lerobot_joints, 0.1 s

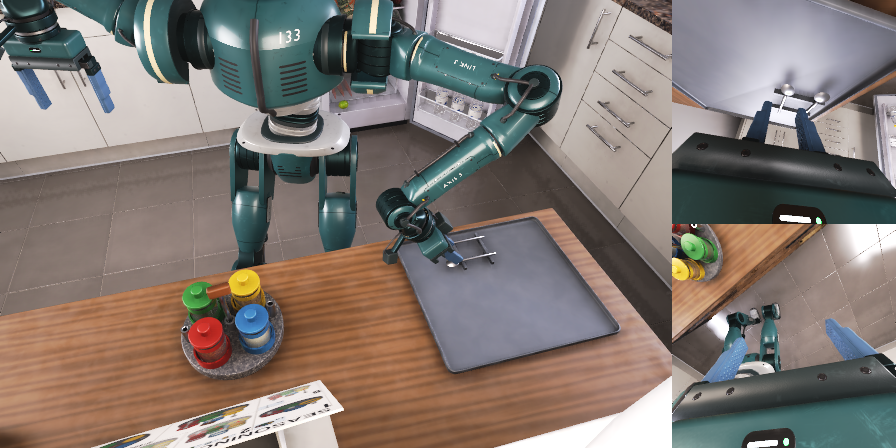R joints -4 120 34 123 -49 95 -135, 298 -291 376, 0 0 -100, 0 -100 0, 110. L joints 93 63 -130 121 65 -99 -5, 293 414 57, -21 62 -75, -93 -35 -4, 34. Torso joints 405. Base. Camera 908 258 785, -67 -10 -73, -13 99 -2
{"right_j1.pos": -3.6, "right_j2.pos": 120.0, "right_j3.pos": 34.0, "right_j4.pos": 123.0, "right_j5.pos": -49.0, "right_j6.pos": 95.2, "right_j7.pos": -134.8, "right_grip.pos": 100, "left_j1.pos": 93.5, "left_j2.pos": 63.3, "left_j3.pos": -129.6, "left_j4.pos": 120.8, "left_j5.pos": 64.6, "left_j6.pos": -99.1, "left_j7.pos": -4.7, "left_grip.pos": 31, "t1.pos": 405.0, "forward.pos": 0.0, "left.pos": 0.0, "turn_left.pos": 0.0}

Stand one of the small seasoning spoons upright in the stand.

{"right_j1.pos": -3.6, "right_j2.pos": 119.9, "right_j3.pos": 34.0, "right_j4.pos": 123.0, "right_j5.pos": -49.0, "right_j6.pos": 95.2, "right_j7.pos": -134.8, "right_grip.pos": 100, "left_j1.pos": 93.2, "left_j2.pos": 63.7, "left_j3.pos": -130.4, "left_j4.pos": 120.1, "left_j5.pos": 64.5, "left_j6.pos": -98.6, "left_j7.pos": -7.2, "left_grip.pos": 31, "t1.pos": 405.3, "forward.pos": 0.0, "left.pos": 0.0, "turn_left.pos": 0.0}
